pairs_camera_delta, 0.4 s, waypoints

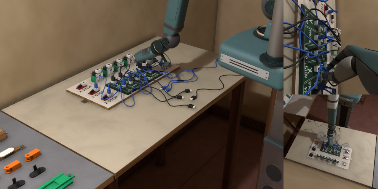R 10 -123 1869, 3 44 90, -100 -4 6, 1, tips 15 36 124, 16 58 126, 7 45 65. Base. Camera 867, -1 -87 -49

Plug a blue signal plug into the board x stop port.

position x=+0 y=+2 z=+0 rotation rx=+0.0 ry=+0.0 rz=+0.1 grip=-1 thumb thumb_x=+1 thumb_y=+6 thumb_z=-1 index index_x=+1 index_y=-6 index_z=-2 middle middle_x=+0 middle_y=+0 middle_z=-1 | base forward=+0 left=+0 turn_left=+0.0
